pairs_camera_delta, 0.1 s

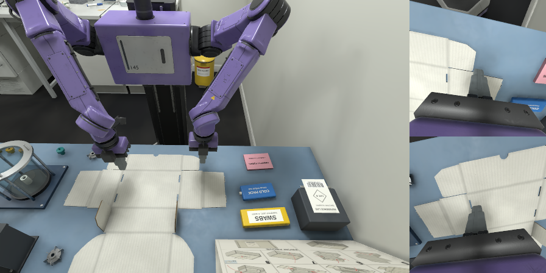R -287 100 691, 4 68 73, 100 -3 -3, 0. L -8 83 741, -3 68 73, 100 2 2, 0. Base. Camera 655, 2 -68 -73

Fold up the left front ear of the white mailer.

R: position x=-4 y=-12 z=+63 rotation rx=-0.1 ry=-0.4 rz=+0.3 | L: position x=+5 y=+9 z=+31 rotation rx=-0.3 ry=+0.4 rz=-0.2 | base forward=+0 left=+0 turn_left=+0.0
